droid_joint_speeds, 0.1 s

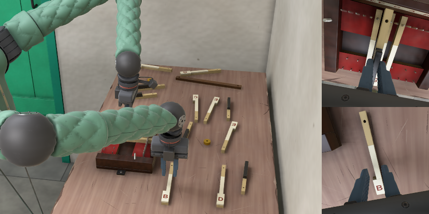R joints 114 35 -122 104 -75 69 -30, 769 -132 61, 0 0 -100, 100 2 0, 24. L joints 118 39 -115 126 -75 73 79, 595 95 106, -3 0 -100, -1 -100 0, 10. Torso joints 545. Base. Camera 892 -1284 1024, -11 84 -53, 99 13 1

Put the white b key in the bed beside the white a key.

[-0.05, -0.01, -0.02, 0.00, -0.05, -0.04, 0.02, 0.78, -0.03, 0.00, -0.02, 0.00, -0.04, -0.02, 0.01, 1.00, -0.002, 0.000, 0.000, 0.00]
